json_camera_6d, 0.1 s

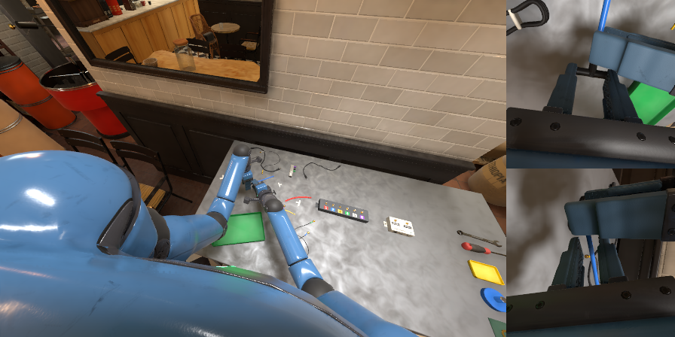R 7 82 892, -35 -36 86, -19 -88 -44, 22. L -36 85 886, 6 70 71, 40 64 -66, 35. Base. Camera 855, 0 -60 -80
{"right": {"position": [0.007, 0.082, 0.892], "rotation": [-0.916, 0.324, -0.238, -0.195, -0.875, -0.443], "gripper": 0.022}, "left": {"position": [-0.036, 0.085, 0.886], "rotation": [0.916, -0.320, 0.242, 0.397, 0.641, -0.656], "gripper": 0.035}, "base": [0.000, 0.000, 0.000]}

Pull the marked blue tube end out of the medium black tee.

{"right": {"position": [0.005, 0.079, 0.898], "rotation": [-0.915, 0.325, -0.238, -0.196, -0.876, -0.442], "gripper": 0.022}, "left": {"position": [-0.035, 0.086, 0.886], "rotation": [0.916, -0.320, 0.240, 0.396, 0.641, -0.657], "gripper": 0.000}, "base": [0.000, 0.000, 0.000]}
